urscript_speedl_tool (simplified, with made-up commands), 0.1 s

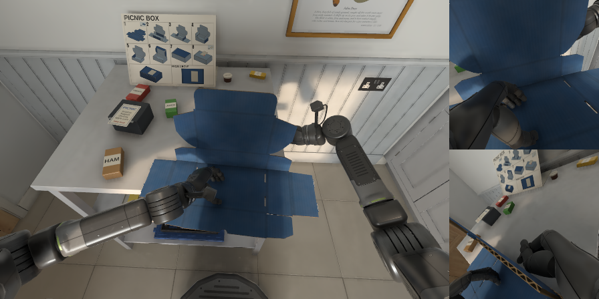R 109 514 432, -83 42 -36, -28 25 93, 0, tips 37 77 99, 20 53 126, 4 54 125, -13 55 121, -28 57 109. L -17 592 321, 50 86 8, -6 12 -99, 60, tips 15 -9 124, 21 -84 125, 4 -84 125, -13 -85 121, -27 -87 109. Base. Head 3 51. Camera 1475, 0 78 63, 100 0 0

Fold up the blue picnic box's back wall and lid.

right: speedl(in_tool([-0.001, 0.062, -0.018, 0.05, 0.54, 0.50]), a=5)
right: rq_move(255)
right: set_thumb([0.006, -0.012, 0.006])
right: set_index([0.000, 0.000, 0.000])
right: set_middle([0.000, 0.000, 0.000])
right: set_ring([0.000, 0.000, 0.000])
right: set_little([0.000, 0.000, 0.000])
left: speedl(in_tool([0.000, 0.000, 0.000, 0.00, 0.00, 0.00]), a=5)
left: rq_move(96)
left: set_thumb([0.000, 0.000, 0.000])
left: set_index([0.000, 0.000, 0.000])
left: set_middle([0.000, 0.000, 0.000])
left: set_ring([0.000, 0.000, 0.000])
left: set_little([0.000, 0.000, 0.000])
set_base([0.000, 0.000, 0.00])
set_head([0.00, 0.00])
